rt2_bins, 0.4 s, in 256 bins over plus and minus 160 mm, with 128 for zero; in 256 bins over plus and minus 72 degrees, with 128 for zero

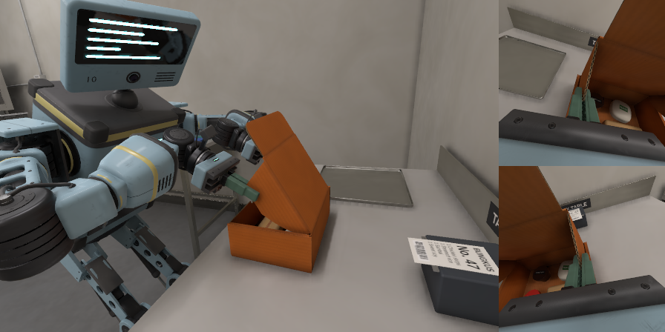R 580 -103 160, 89 -1 -45, -2 -100 -2, 3. L 578 135 153, 90 4 -44, 6 -100 3, 3. Base. Camera 795 -556 376, -42 86 -30, 91 41 -8

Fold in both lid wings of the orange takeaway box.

0 123 126 118 126 124 131 254 122 129 119 130 124 125 255 128 128 128
